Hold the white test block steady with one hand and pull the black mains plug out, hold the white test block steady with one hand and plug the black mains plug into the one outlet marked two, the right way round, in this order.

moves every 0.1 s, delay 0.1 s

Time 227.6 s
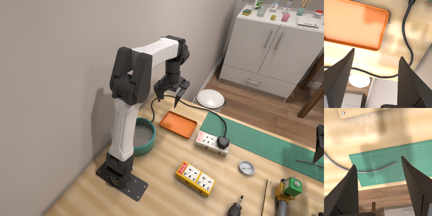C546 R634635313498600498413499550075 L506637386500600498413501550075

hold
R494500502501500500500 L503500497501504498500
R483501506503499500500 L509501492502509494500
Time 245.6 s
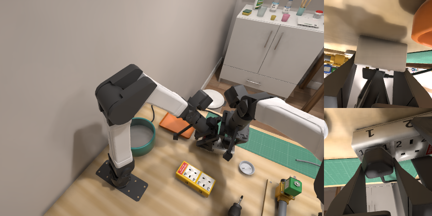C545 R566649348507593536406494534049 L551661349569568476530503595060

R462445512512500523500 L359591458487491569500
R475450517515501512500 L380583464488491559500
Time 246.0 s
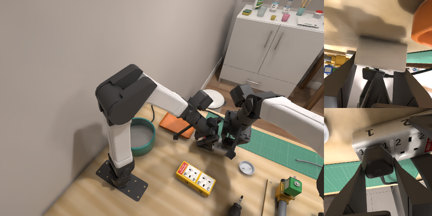C545 R565649348500594533407488533049 L551661348569568476531502595060

hold
L404574472
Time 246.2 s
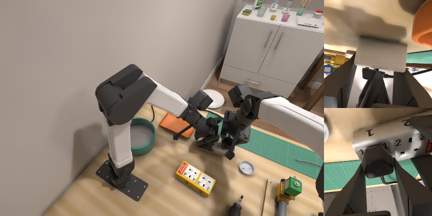C545 R565649348503594534406491533049 L551661348570568476531502595060

L404574471490492548500
hold
R492455524517503505500 L401575470490492550500
R506450530520504497500 L384583465488491558500
R520443536524505489500 L365590461487490567500
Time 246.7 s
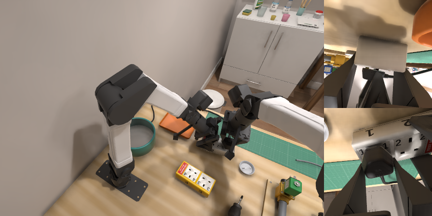C545 R566649348503594534406491533049 L551661348570568476531502595060

R520437538526505489500 L352593455486490573500
R514433537526505495500 L342596452486491577500
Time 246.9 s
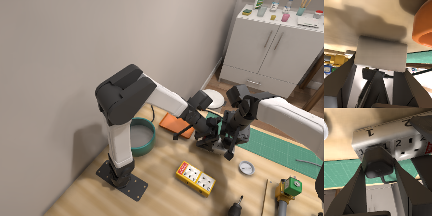C545 R566649348507593536406495533049 L551661349569568477530502595060

R487437527519502513500 L340596451485491578500
R461440516512499528500 L340596451
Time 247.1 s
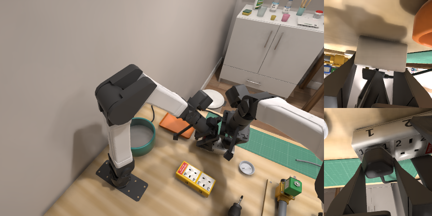C545 R566648348507593536406494533049 L551661349569569477530502595060

R456440513511499530500
R464440517514500521500 L340595452
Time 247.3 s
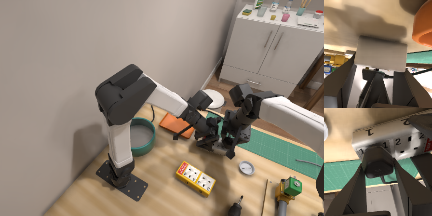C545 R565648348499594533406487533049 L551661348569569477530502595060

R491438529522504502500
R517435539529506487500
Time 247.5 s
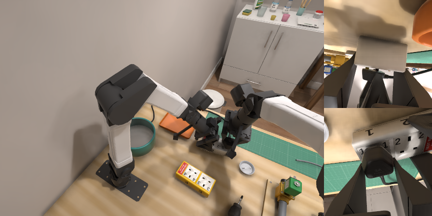C545 R565648348499594533406487533049 L551661348569569477530502595060

R522435541529507486500
R514436537526505495500
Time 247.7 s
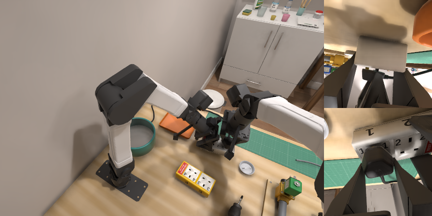C545 R566648349508593536406495533049 L551661349569569477529502596060

R487439525519503515500
R460441513512500531500 L341595452485492577500
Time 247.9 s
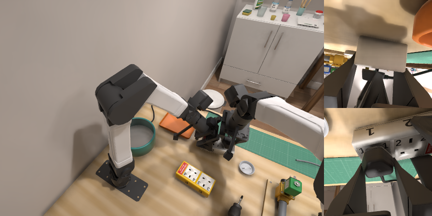C545 R566648349509593536406496533049 L551661349569569477529502596060

R456445509510499531500 L349594454486492573500
R462448511511500523500 L361590458487491568500
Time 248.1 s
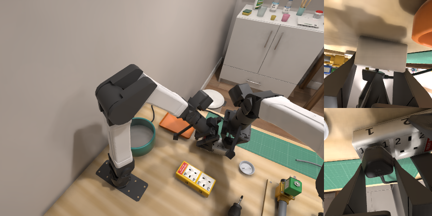C545 R565648348499594533406488533049 L551661349569569477530502595060

R475454517514502512500 L382582464488491558500
R487459522516503504500 L402573470489492549500
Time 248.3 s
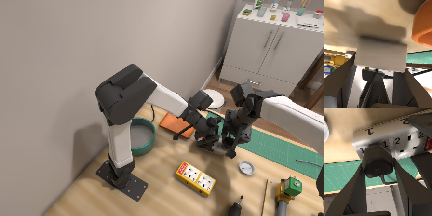C545 R565648348499594533407487533049 L551661348569568476531502595060

R490459523517503503500 L406572471490492547500
R490459523 L406572471
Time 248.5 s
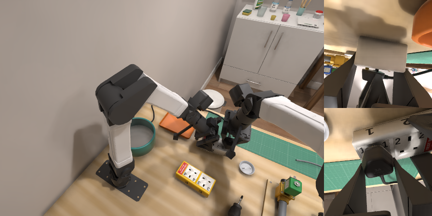C545 R565648348502594534406490533049 L551661348569568476531502595060

L406572472
hold
R491459524517503505500 L403573471490492549500
R503455529519504498500 L386580466488491557500
R514450534522505492500 L367587460487491566500
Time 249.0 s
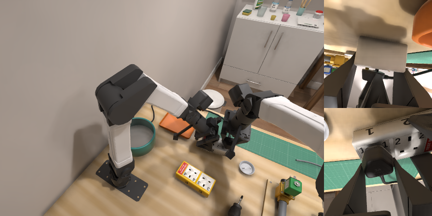C545 R565648348502594534406490533049 L551661348569568476531502595060

R515444536524505492500 L354591455486491572500
R509440535524504497500 L343594453485491577500
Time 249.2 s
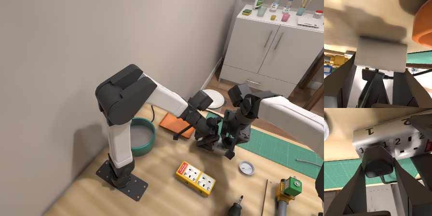C545 R566648348505594535406493533049 L551661348569568477530502595060

R488442526519502512500 L341594451485491577500
R468443517514500524500 L341595451
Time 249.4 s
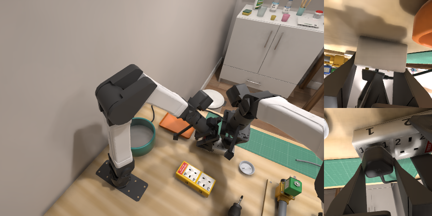C545 R566648348507593535406494533049 L551662349569569477530502596060

R464444515513499525500
R470443517514501519500
